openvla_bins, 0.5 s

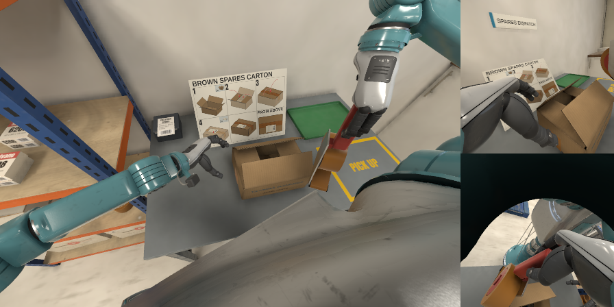R 262 -58 361, 16 53 84, -39 81 -44, 16, tips 15 31 124, 20 61 124, 4 62 125. L -26 18 527, 62 36 70, -14 93 -35, 86, tips 15 4 124, 21 -97 125, 4 -97 125. Base. Head -29 55. Camera 645, 0 -58 -82

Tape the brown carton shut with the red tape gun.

158 119 135 128 148 163 4 128 128 128 128 128 128 128 128 128 151 120 136 112 128 112 228 128 128 128 128 128 128 128 128 128 128 128 128 128 128
